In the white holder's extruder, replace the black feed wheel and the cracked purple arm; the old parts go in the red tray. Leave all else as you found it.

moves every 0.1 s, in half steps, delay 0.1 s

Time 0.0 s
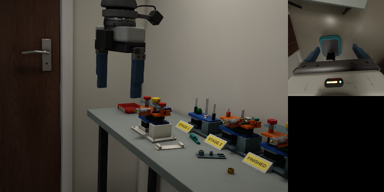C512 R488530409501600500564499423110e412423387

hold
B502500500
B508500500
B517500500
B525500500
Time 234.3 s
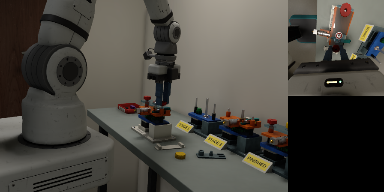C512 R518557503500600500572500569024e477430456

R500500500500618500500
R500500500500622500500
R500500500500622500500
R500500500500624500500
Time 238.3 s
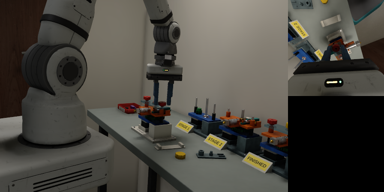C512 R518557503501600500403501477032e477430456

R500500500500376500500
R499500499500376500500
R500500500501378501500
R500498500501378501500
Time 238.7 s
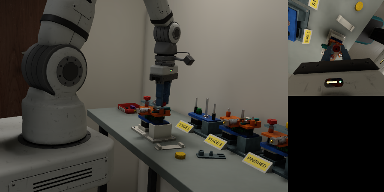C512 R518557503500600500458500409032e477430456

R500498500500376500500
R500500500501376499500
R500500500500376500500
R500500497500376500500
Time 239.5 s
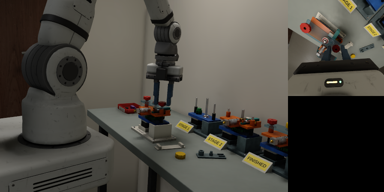C512 R518557503500600500597500478032e477430456

R499500499501376499500
R499498499500378500500
R500498500500378500500
R500500500501380501468
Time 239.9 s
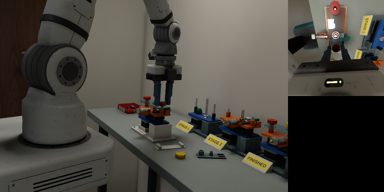C512 R518557503500600500578500562032e477430456

R501500499501416501500
R500500500500464500500
hold
R500500500500502500500
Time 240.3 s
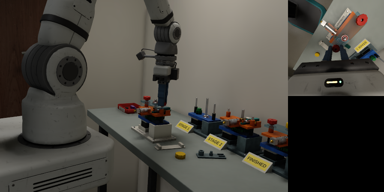C512 R518557502500600500530500595025e477430456

R500500500500540500500
R500500500499588499500
R500500500499616499500
R500500500500622500500
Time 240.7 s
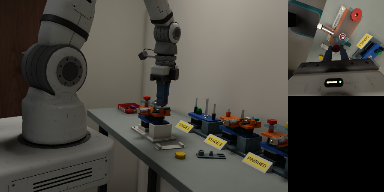C512 R518557502500600500556500583024e477430456

R500500500500624500500
R500500500497624500500
R500500500499624501500
R500500500500624500500
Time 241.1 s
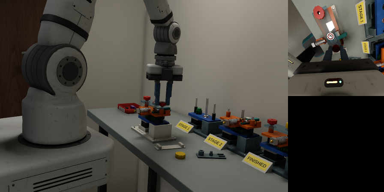C512 R518557503500600500600500508024e477430456

R500500500500624500500
R500500500499622501500
R500500500499622501500
R500500500499624499500
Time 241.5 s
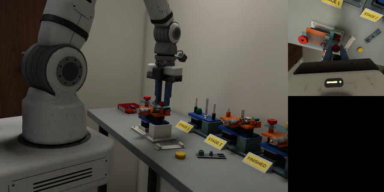C512 R518557503500600501569500427024e477430456

R500500500499624499500
R500500500499624501500
R500500500499624501500
R500500500497624500500
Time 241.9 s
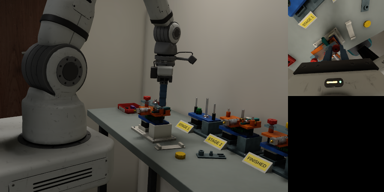C512 R518557502500600501486501401024e477430456

R500500500499622499500
R500500500499622499500
R500500500500624500500
R500500500500624500500
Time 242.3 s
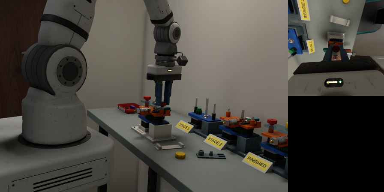C512 R518557502500600500414500449024e477430456

R500500500500624500500
R500500500500620500500
R500500500500584500500
R500500500500536500500
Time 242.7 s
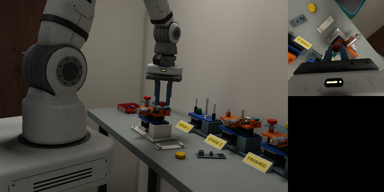C512 R518557502500600500406500534024e477430456

hold
hold
R500500500501500501510
R500500500501500501508
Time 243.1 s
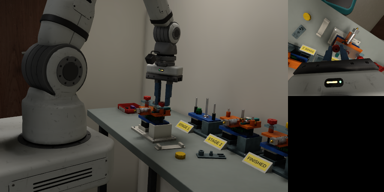C512 R518557502501600500413500549024e477430456

hold
hold
hold
hold
hold
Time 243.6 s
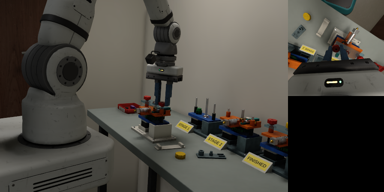C512 R518557502500600500413500549025e477430456

hold
R500500500500496500500
R500500500500460500500
R500500500500414500500
